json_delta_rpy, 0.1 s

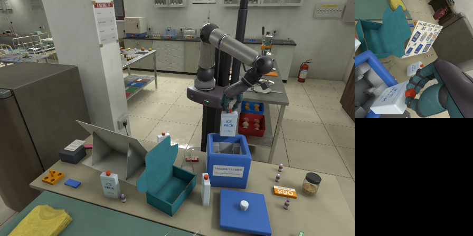R 379 381 352, -12 -13 -98, 75 -66 -1, 10, tips 15 34 124, 24 59 126, 6 59 125, -10 43 56, -22 42 51. Base. Camera 1203 819 793, -64 -60 -47, -68 73 -1

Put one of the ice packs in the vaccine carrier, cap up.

{"arm": {"position": {"x": 0.1, "y": 0.4, "z": -7.6}, "rotation": {"roll": -0.2, "pitch": -0.5, "yaw": 0.0}, "grip": 0.00}}
